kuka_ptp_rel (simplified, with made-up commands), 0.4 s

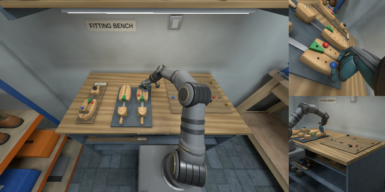R joints 9 41 22 77 25 53 -82, 560 151 62, 0 0 -100, 27 96 0, 18, tips 13 18 90, 14 61 92, 5 37 62. Torso joints 474. Base. Head 0 49. Camera 18 159 623, 65 0 -76, 0 -100 0

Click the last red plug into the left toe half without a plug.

PTP_REL {A1 3.04, A2 -4.65, A3 -0.74, A4 4.28, A5 1.69, A6 -1.48, A7 1.98}
GRIP(18.2)
